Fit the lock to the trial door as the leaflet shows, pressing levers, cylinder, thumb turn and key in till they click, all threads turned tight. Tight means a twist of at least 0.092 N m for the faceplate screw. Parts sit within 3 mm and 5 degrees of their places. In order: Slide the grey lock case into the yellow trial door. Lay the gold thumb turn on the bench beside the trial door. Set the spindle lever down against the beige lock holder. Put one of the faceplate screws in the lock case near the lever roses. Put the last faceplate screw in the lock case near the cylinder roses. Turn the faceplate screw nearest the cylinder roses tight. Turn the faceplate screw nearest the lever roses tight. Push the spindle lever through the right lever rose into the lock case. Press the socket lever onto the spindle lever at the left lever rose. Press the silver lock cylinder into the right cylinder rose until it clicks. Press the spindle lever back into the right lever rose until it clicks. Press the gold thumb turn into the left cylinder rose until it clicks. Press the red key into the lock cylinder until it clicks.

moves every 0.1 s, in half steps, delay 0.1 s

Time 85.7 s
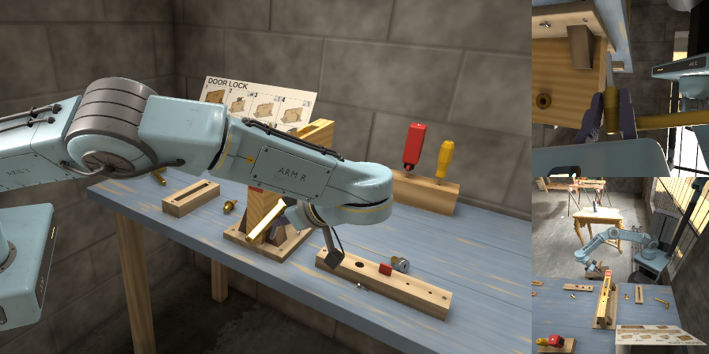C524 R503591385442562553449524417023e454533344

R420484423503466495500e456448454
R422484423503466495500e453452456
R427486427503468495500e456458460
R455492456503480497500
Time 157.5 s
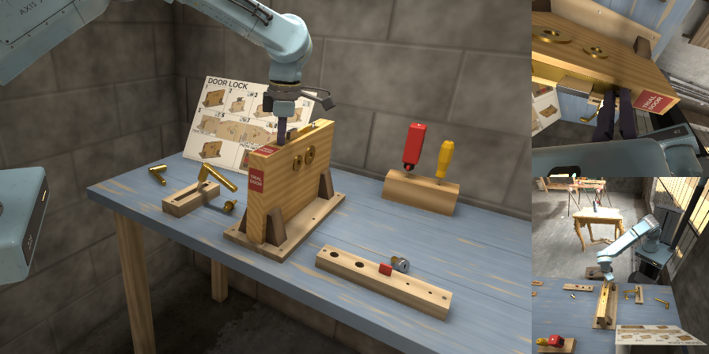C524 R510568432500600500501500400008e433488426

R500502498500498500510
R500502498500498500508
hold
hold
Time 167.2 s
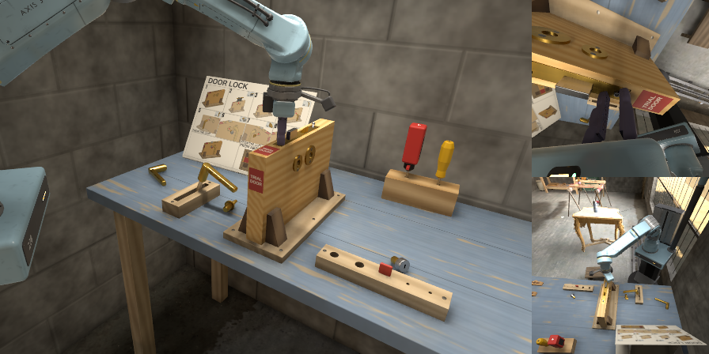C524 R510568431500600499502499400016e433488426

R500492500500420500500
R502500500500396500500e511484462
R502500500500390500500
R500498498500392500500
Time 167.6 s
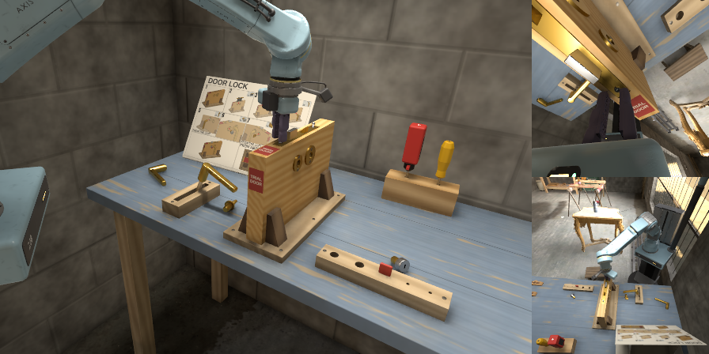C524 R510566431500600499558499418016e434485421

R500498500500390500500
R500498502500390500500
R500500500500392500500
R500502500500392500500
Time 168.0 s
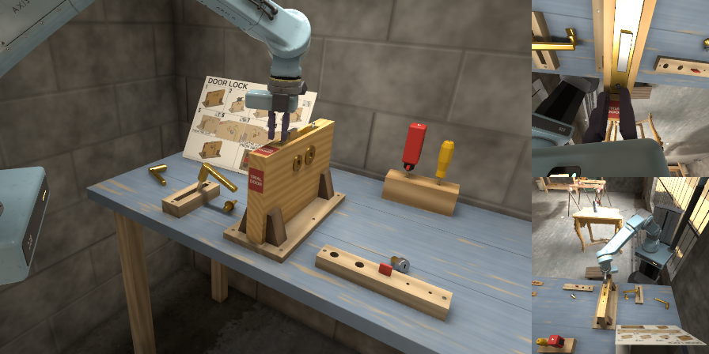C524 R510566431500600499599500487016e436483414

R500500500500390500500
R500498502500390500500
R500500502500390500500
R500500500500392500500
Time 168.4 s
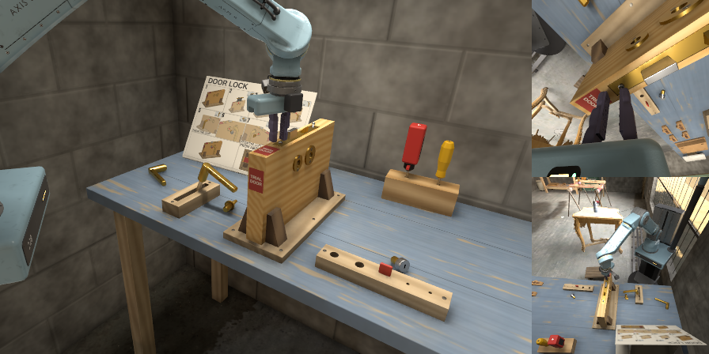C524 R510566431501600500569500572016e439482406

R500500500500392500500
R500500500498392500500e514504466
R500500500498390500500
R500500500500390500500
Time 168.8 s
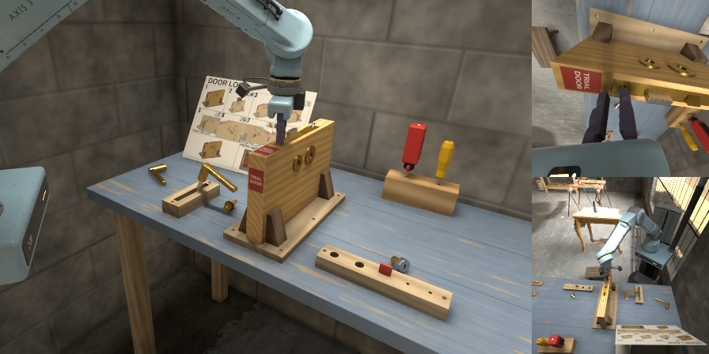C524 R510566431500600499494501600016e442482399

R500500500500392500500
R500500500500390500500
R500500500500390500500
R500500500500392500500
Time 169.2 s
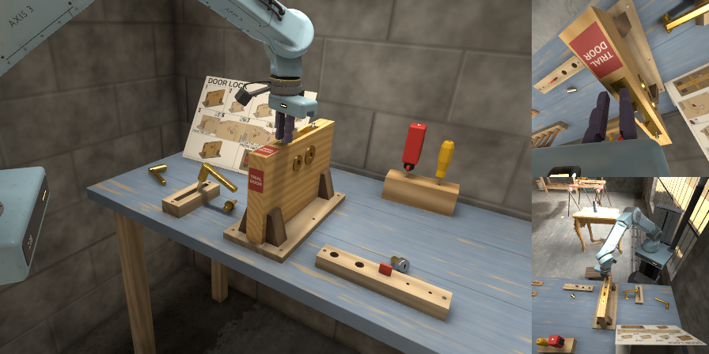C524 R510566431500600500422500563016e444484393

R500500500500392500500
R500500500500392500500
R500500500500394500500
R500500500500396500500
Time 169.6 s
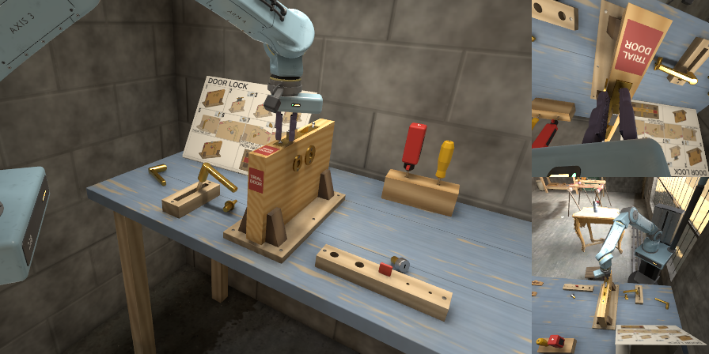C524 R510566431500600499400500497016e445485390

R500500500500396500500
R496502499500422500500
R490504500502464500500
R490508500
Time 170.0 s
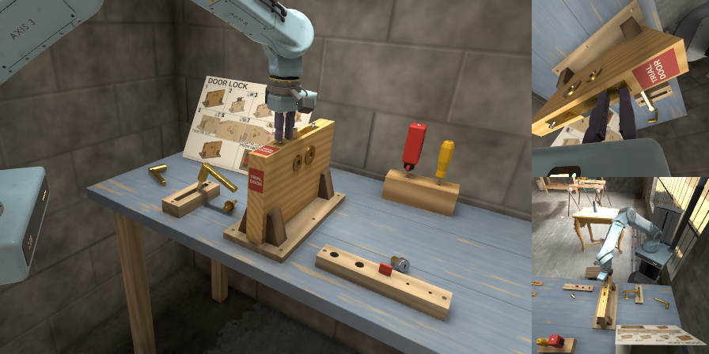C524 R509567431500600500422500437016e447486385

R494512499
R502512500
R505506503
hold
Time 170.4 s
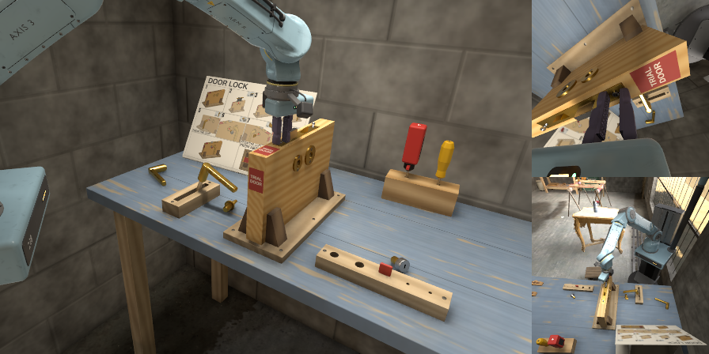C524 R509569431500600500422500437016e448487385

hold
R502500500500500500484
hold
hold
hold
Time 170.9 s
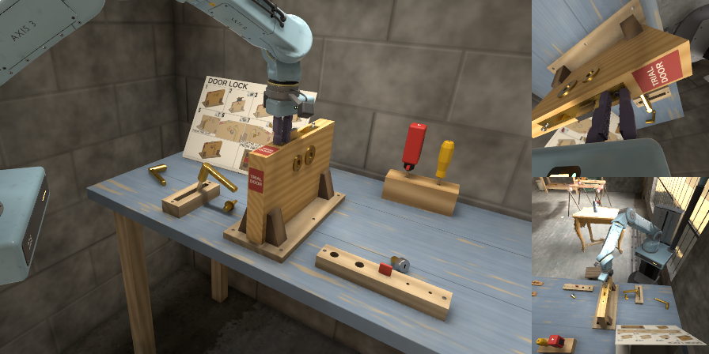C524 R509569432500600500422500437008e448487386

hold
R500500500
hold
R500500500500526500500e500500500
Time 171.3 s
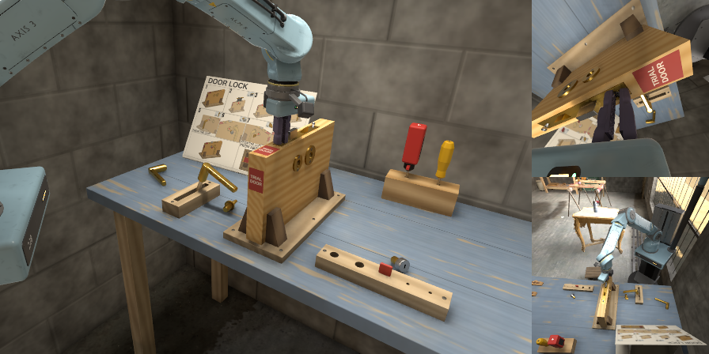C524 R509569432500600500422500437007e448487386

R500500502500568500500
R501500502500594500500
R501500502500600500500
R504500501498602500500
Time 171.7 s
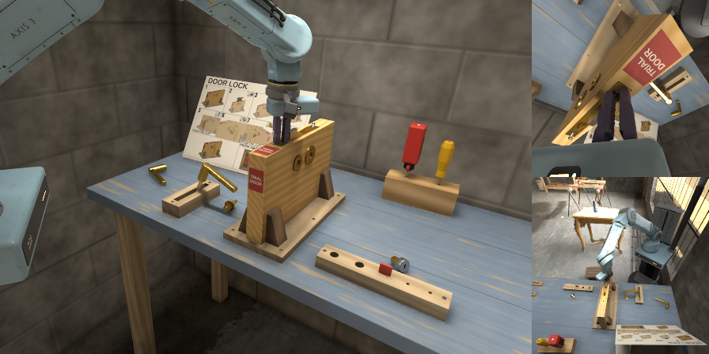C524 R509569432500600500403500475007e447486388

R504500499498602500500
R504502499500604500500
R505502497500602500500e494496517
R505502497500602500500
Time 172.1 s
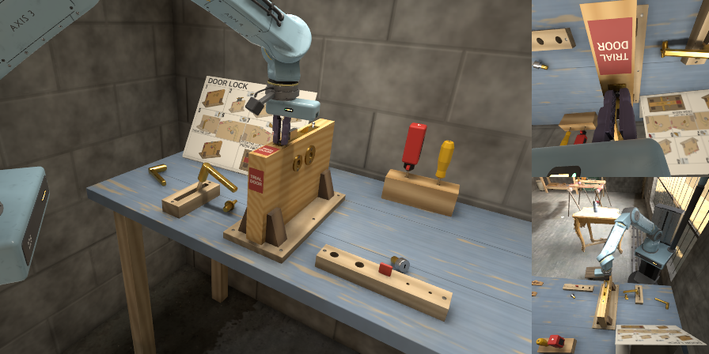C524 R509569433500600500418500557007e444484394

R505502495500604500500
R503502495498604501500
R503502495498602501500
R503502495498604500500
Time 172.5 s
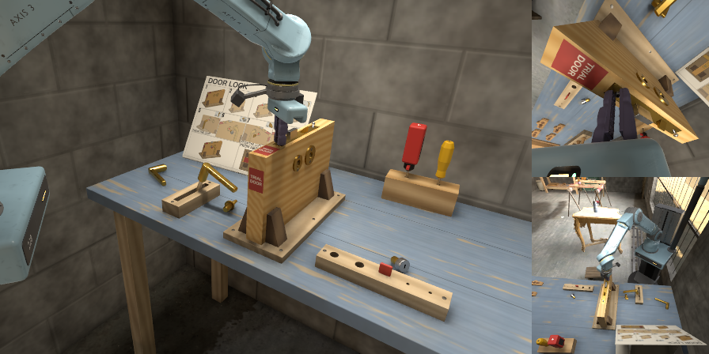C524 R509568433500600501480499598007e442483399

R502502492498604500500
R502502492500576502500
R500502490500536502500
R500502490
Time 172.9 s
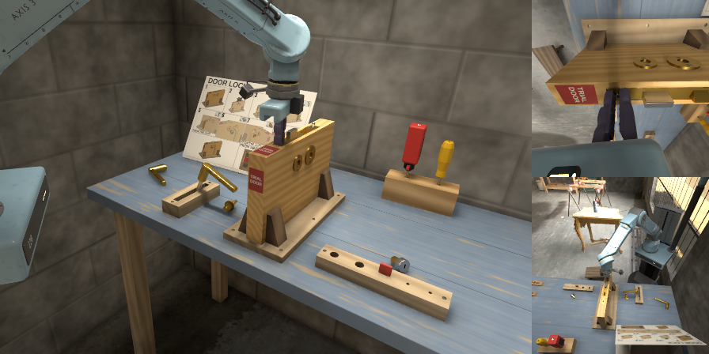C524 R509568434500600501541499591007e440483404

hold
hold
R500502490498528501500
R500502490498572501500
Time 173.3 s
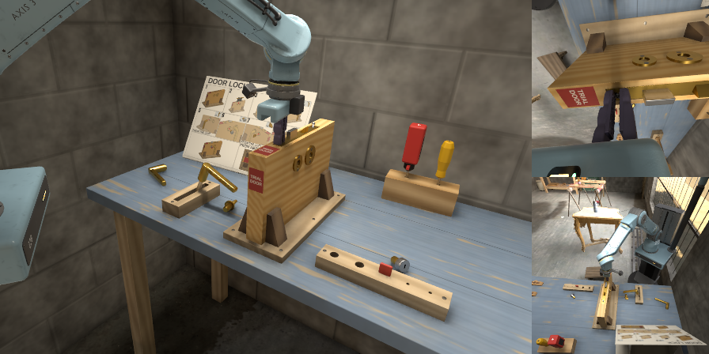C524 R509568434500600501543499590007e440483404

R498502491498600501500e490500522
R496502491498608501500
R496502491499582504500
R494502490499538504500
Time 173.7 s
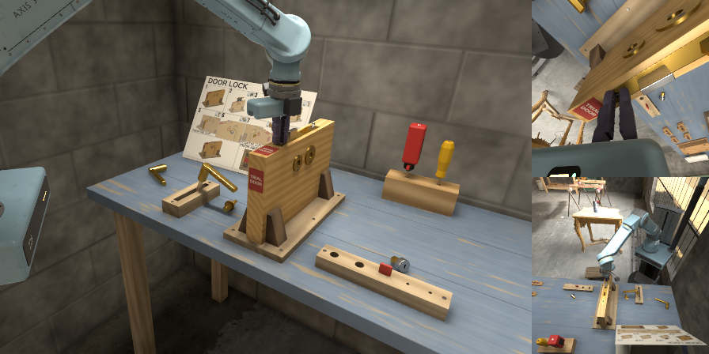C524 R510568433501600500592499539007e438483409

hold
R492502492
hold
R495502495
R499500498500500500510
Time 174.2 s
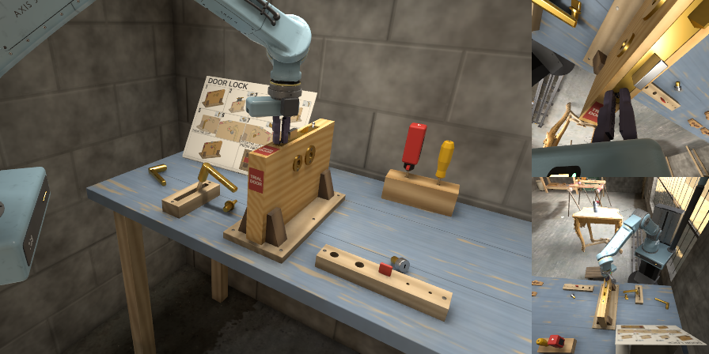C524 R510568433501600501595499531007e438483410

R500498500500500500509
R500498500
hold
hold
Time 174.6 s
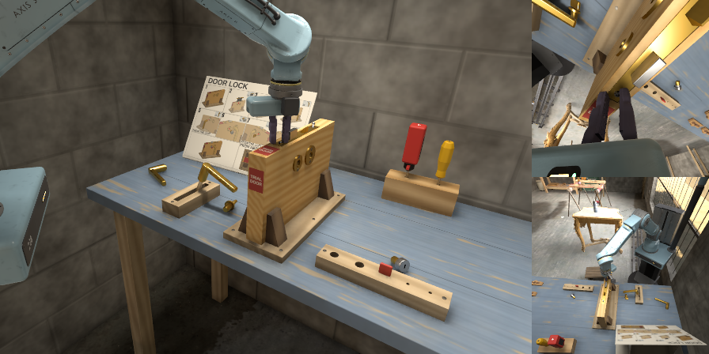C524 R511568433501600501595499530016e438483410

R500498502
R501492502
R502478500
R502464499
R500468500
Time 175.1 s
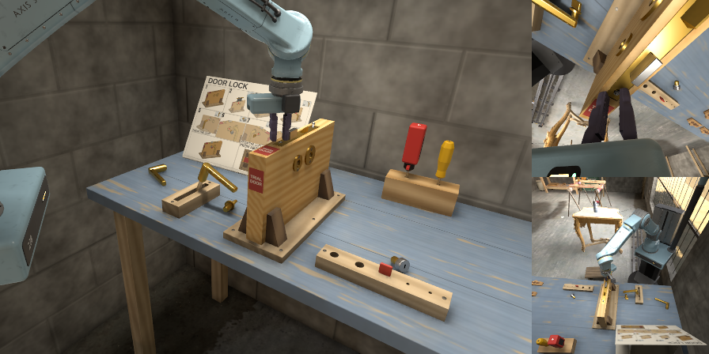C524 R511566434501600501595499531016e438483410

R500484500
hold
hold
R500500502500498500500
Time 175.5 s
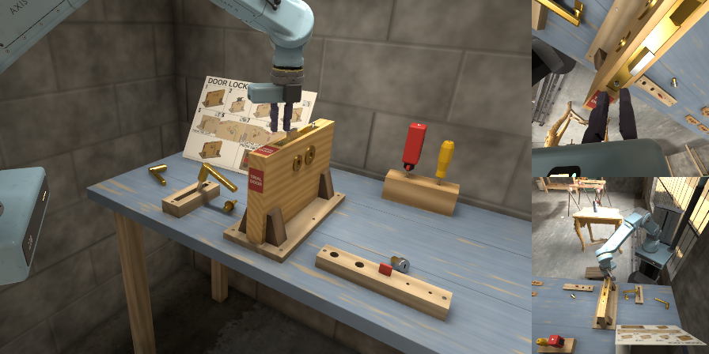C524 R511562433501600501595499531016e437482409

R504494507499484498500
R509488515499470498500
R510484517499464498500
R510486517497464497500
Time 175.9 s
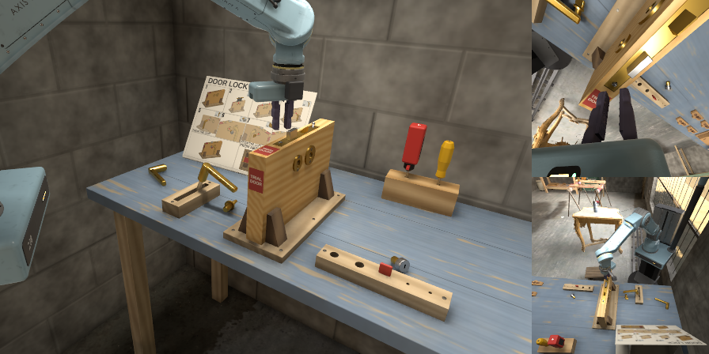C524 R512560436502600500590498544016e438482409

R510486519497464495500
R512488519499464496500
R512490517499464498500
R512492519497464497500
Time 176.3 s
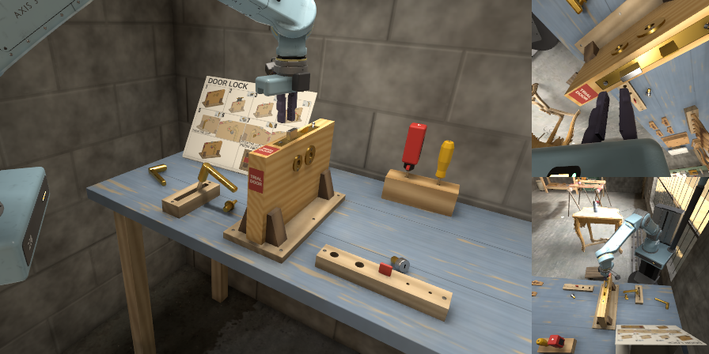C524 R514557439505600500576497564016e438483410

R511492521497464495500
R512490519497464495500
R510492519499464498500
R512496519499464498500
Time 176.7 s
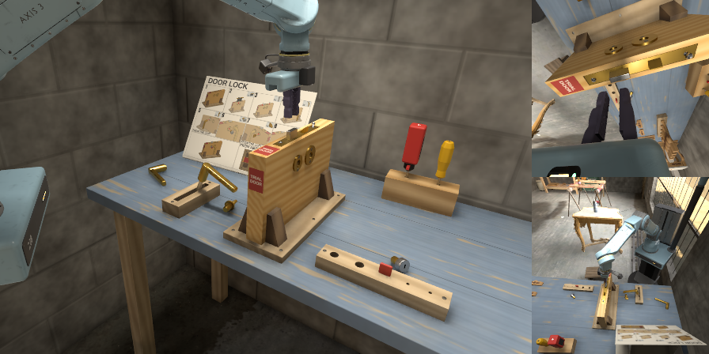C524 R517555444508600499553497585016e440486411

R512496519497464497500
R512496519497464495500
R511498521499466496500
R512500519499466498500
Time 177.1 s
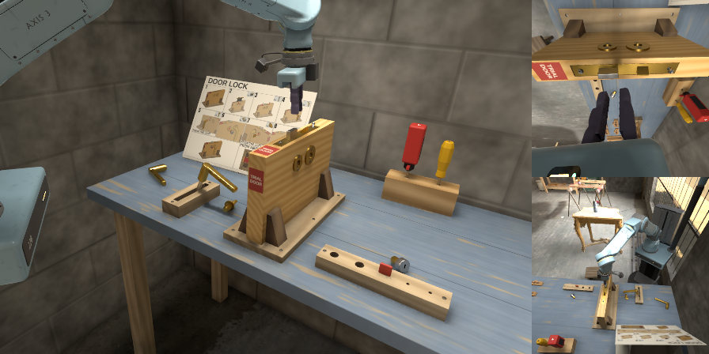C524 R519554447509600499531498595016e442488412

R514500520497464497500
R511500521497464495500
R511502521499464496500
R512502519499464498500
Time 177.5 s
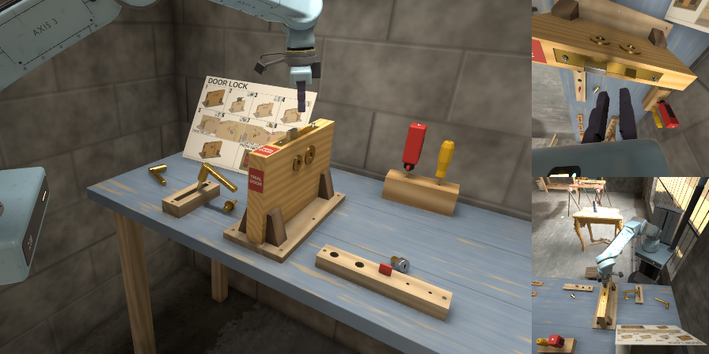C524 R522554452512599501502499600016e444493414

R512504519497464497500
R511506521497464495500
R511506521499464496500
R512506519499464498500
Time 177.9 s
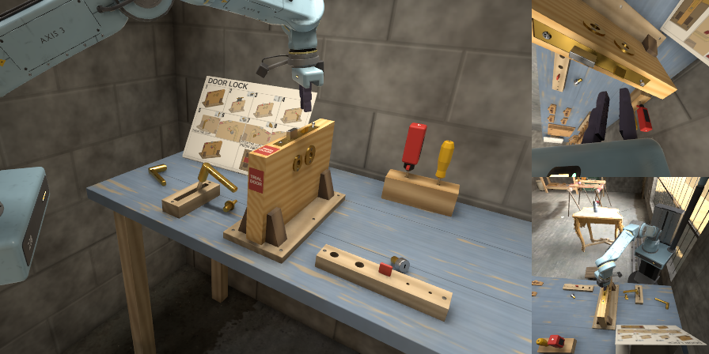C524 R524555457514599502474501597016e446497415

R512508519499464498500
R511510521499464496500
R510510519497466495500
R510512519497466495500
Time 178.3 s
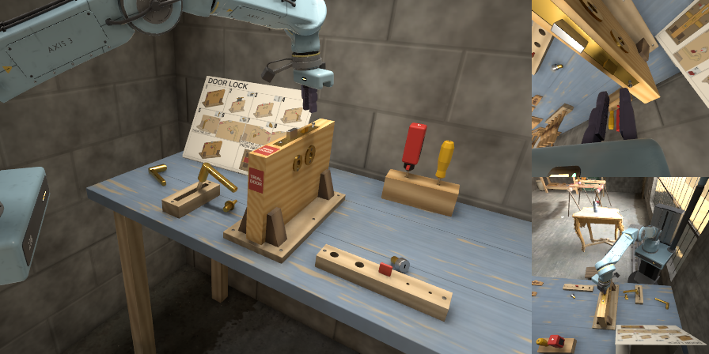C524 R527557460515599505452503588016e448502417

R510514519499464498500
R508514516499464498500
R510516519497464495500
R512512519499466496500
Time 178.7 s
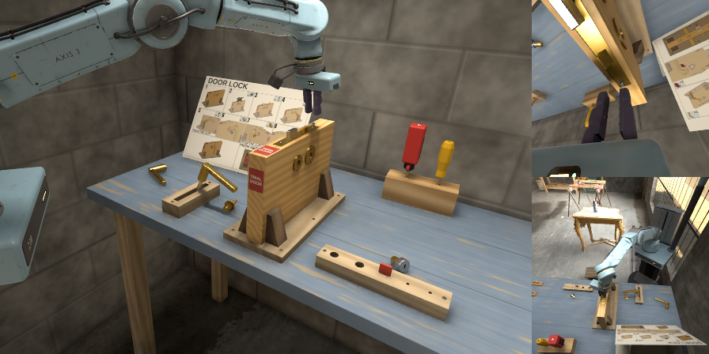C524 R529560465516598507428507569016e450509419

R507510512499480498500
R504504501500494500500
hold
hold
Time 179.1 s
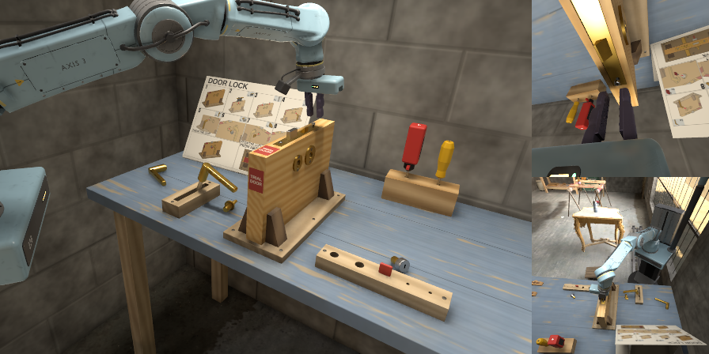C524 R530561467516598509420508559016e451512420

R500512502
R499522504498500501500
R500526502
R500524500
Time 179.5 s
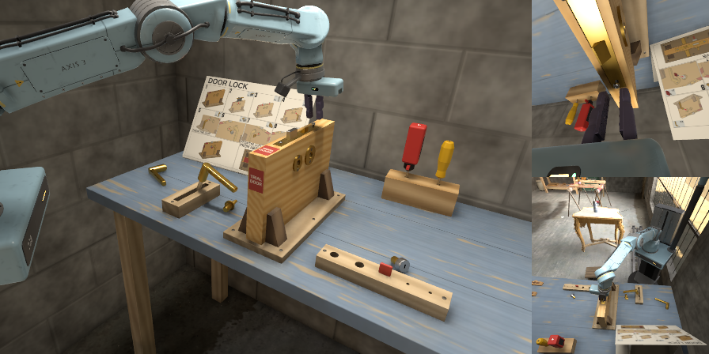C524 R530564467516598508420508559016e452514421

R503512497
R507504498
hold
hold
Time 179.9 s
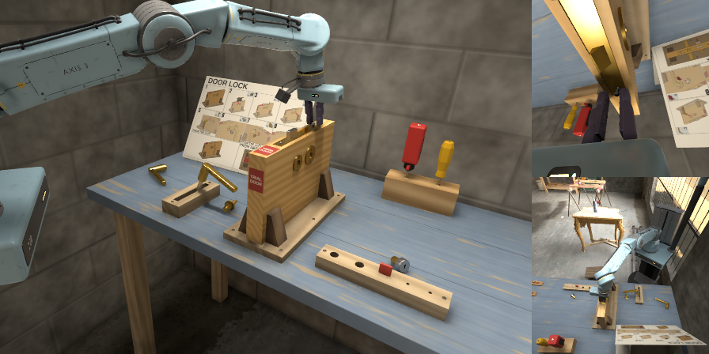C524 R530567467515599508420508559016e452516421

hold
R500500498500500500484
hold
hold
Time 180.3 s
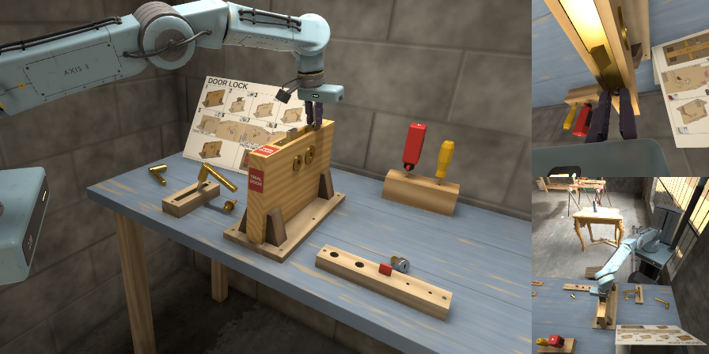C524 R530567467515599508420508559009e452516421

hold
hold
hold
R502500499503522503500
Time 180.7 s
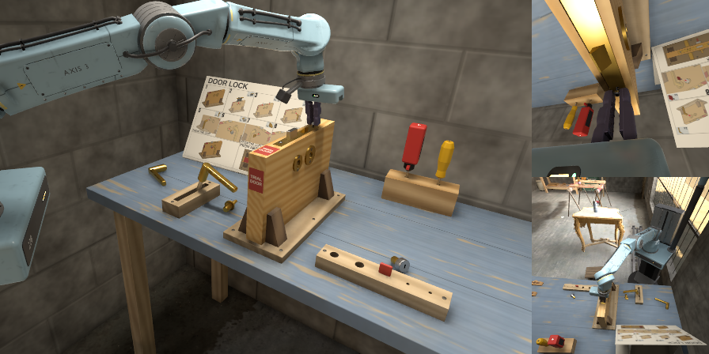C524 R530567467515599508420508559008e452516421

R502500500509562506500
R502500500513590507500
R502500500515600508500
R502500500517600508500
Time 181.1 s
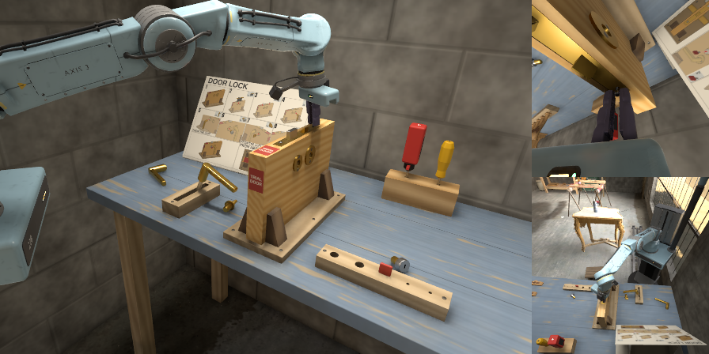C524 R531567467515599508456500590008e452517422

R502500500516600510500
R502500500516598510500
R502500500516598510500
R502500500516600510500
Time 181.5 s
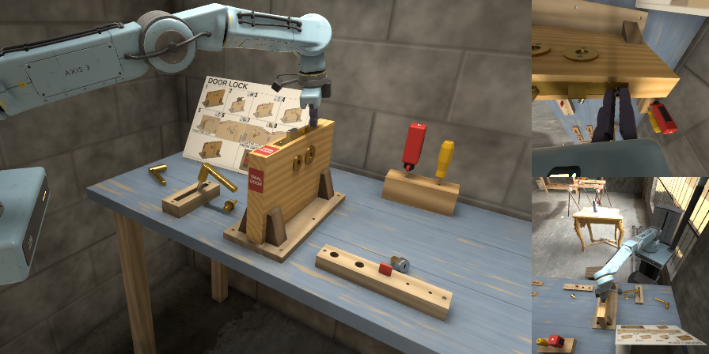C524 R532567467515599508539487591008e452519424

R502500500517598508500
R502500500517598508500
R502500500517600508500
R502500500517600508500
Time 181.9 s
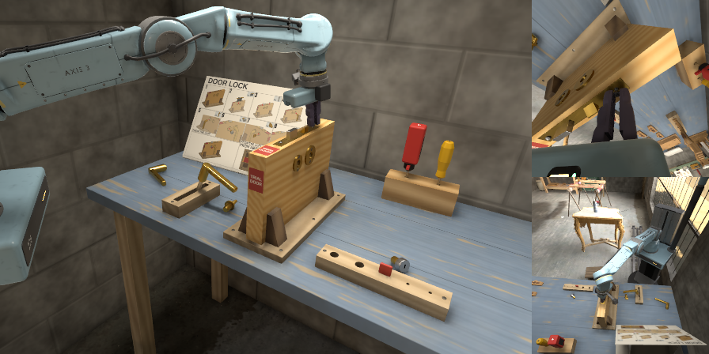C524 R532567466515599507587483547008e452520424

R502500500517600508500
R501500502517598508500
R501500502517598508500
R503500503517598506500e501492496
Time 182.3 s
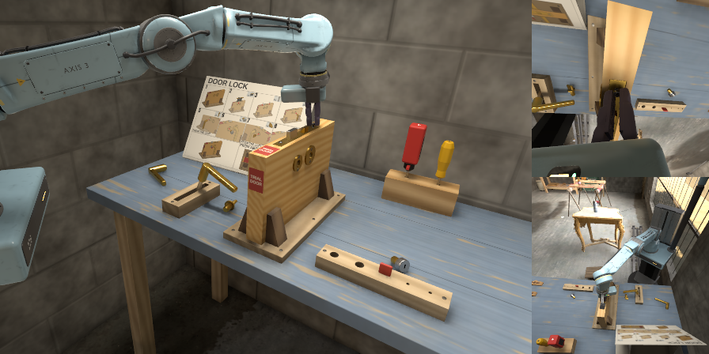C524 R532567466514599507593489465007e452520425

R504500501517600506500
R504500501517600506500
R502500500515600508500
R504500501511576505500
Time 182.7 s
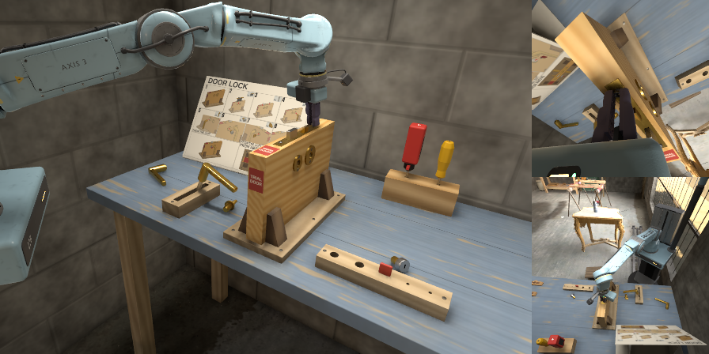C524 R531567465514599508552499415008e451518424

R503500503506538501500
R505500503502510499500
hold
hold
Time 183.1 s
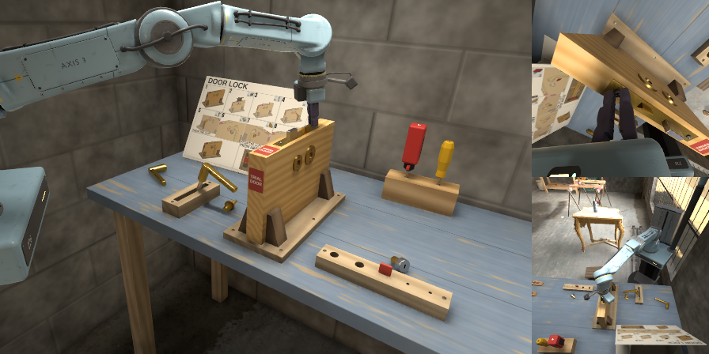C524 R531567465514599507528503404007e451518425

R506500501502498499510
R506500501502498499508
hold
hold
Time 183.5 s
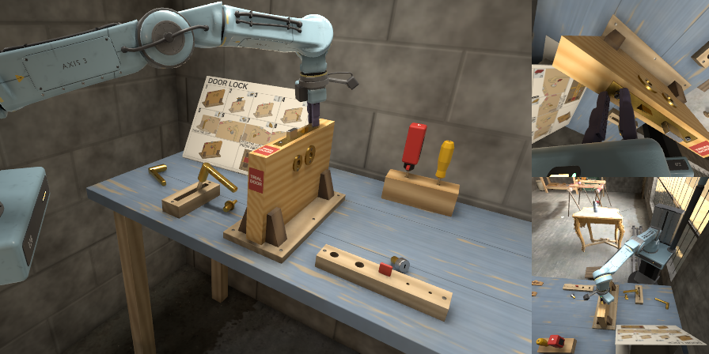C524 R532567465514599508528503404016e451518425

R498494500
R493482496498500500500
R491478496494478499500
R495488497489436495500
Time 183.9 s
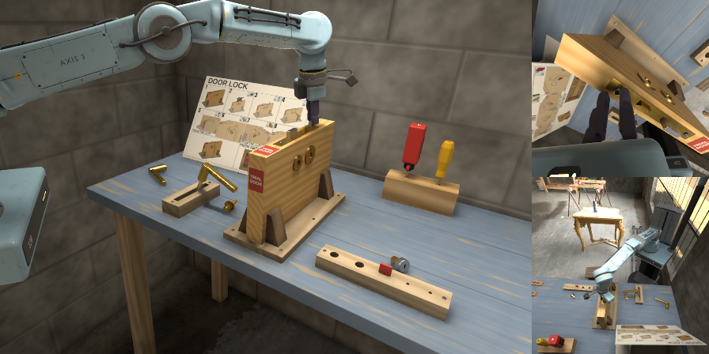C524 R530564465515599507534502406016e450514425

R500500498487408495500
R500500498485398492500
R500500500485398492500
R498498500485396492500
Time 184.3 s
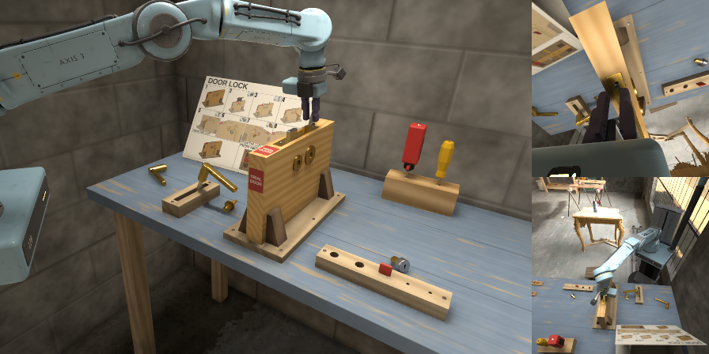C524 R531564465515599507583492445016e450514424

R500502500485398492500
R500500500485402492500
R500500500485402492500
R500502500485400492500
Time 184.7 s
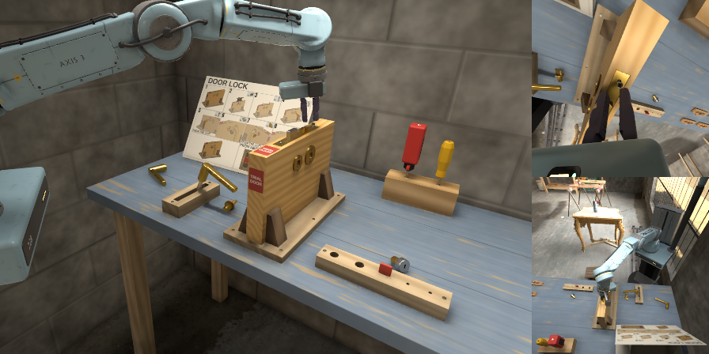C524 R531564465514599507595484527016e451514422

R500500500485402492500
R500500500485402492500
R500500500485400492500
R500500500485402492500
